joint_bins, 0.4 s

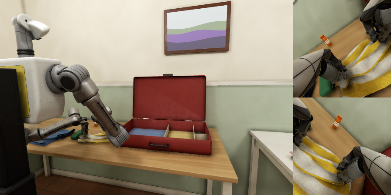R joints 22 22 -45 106 11 -72 36, 587 -75 41, 0 1 -100, 94 35 0, 0, tips 17 40 134, 26 53 135, 6 54 137, -11 52 131. L joints 11 12 -46 111 -16 -91 60, 516 88 39, 0 0 -100, -98 -21 0, 0, tips 17 -42 135, 27 -56 136, 7 -57 136, -11 -52 131. Torso joints 814. Base. Camera -506 -756 509, 95 29 -14, 29 -96 -2

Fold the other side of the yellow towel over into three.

119 130 128 137 120 124 133 0 128 128 128 128 128 128 128 128 128 128 128 128 126 128 127 128 126 129 129 0 128 128 128 128 128 128 128 128 128 128 128 128 128 128 128 128
